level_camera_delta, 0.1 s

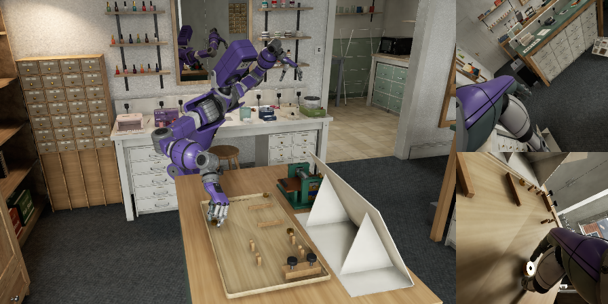R -66 698 1059, -28 93 -25, 66 0 -75, 20, tips 15 22 124, 15 72 126, 6 43 74, -10 40 66. L 372 375 2083, 0 100 0, -100 0 -4, 96, tips 15 12 123, 21 -106 124, 4 -106 125, -13 -107 122. Base. Camera 1580, -1 37 93, 100 2 0

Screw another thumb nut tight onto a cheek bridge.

R500500500500500500495t500504501i500494500m500500500r500500500 L500500500 B500500500
